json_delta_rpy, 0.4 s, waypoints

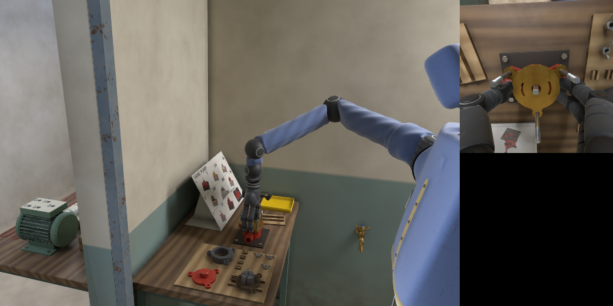R 740 -386 72, -1 1 -100, 1 100 1, 83, tips 0 -55 177, 15 51 178, -15 51 178. Base. Camera 295 1045 882, 35 -89 -30, -93 -37 1

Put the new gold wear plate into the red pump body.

{"arm": {"position": {"x": 0.9, "y": 0.0, "z": -1.5}, "rotation": {"roll": 0.1, "pitch": -0.1, "yaw": 0.1}, "grip": 0.54, "thumb": {"thumb_x": 0.0, "thumb_y": -1.6, "thumb_z": 0.0}, "index": {"index_x": 0.0, "index_y": 0.1, "index_z": 0.0}, "middle": {"middle_x": 0.0, "middle_y": 0.1, "middle_z": 0.0}}}
